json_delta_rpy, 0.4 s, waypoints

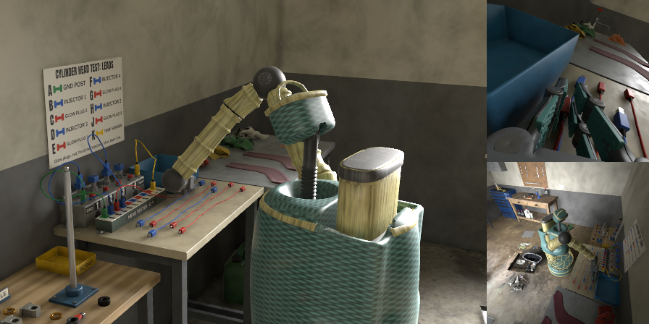R 733 -336 834, 37 -87 -34, -92 -39 0, 13. Base. Camera -654 1433 1561, 52 -81 -27, -84 -55 2

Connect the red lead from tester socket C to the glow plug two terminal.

{"arm": {"position": {"x": -10.4, "y": 64.2, "z": 136.6}, "rotation": {"roll": 24.0, "pitch": 7.7, "yaw": -0.7}, "grip": 0.00}}
